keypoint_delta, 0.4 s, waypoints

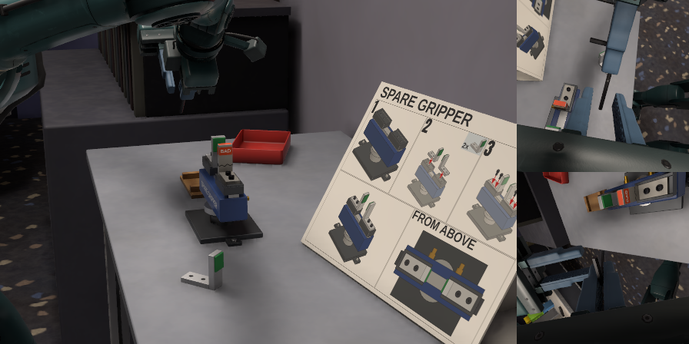R -112 272 1235, -21 69 69, 18 72 -67, 5. L -125 274 1287, 21 71 -67, -96 2 -28, 26. Base. Camera 541, 0 31 95, 100 0 0

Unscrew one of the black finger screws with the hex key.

R502498506509512491497503494 L513513608503473479503474478 B500500500
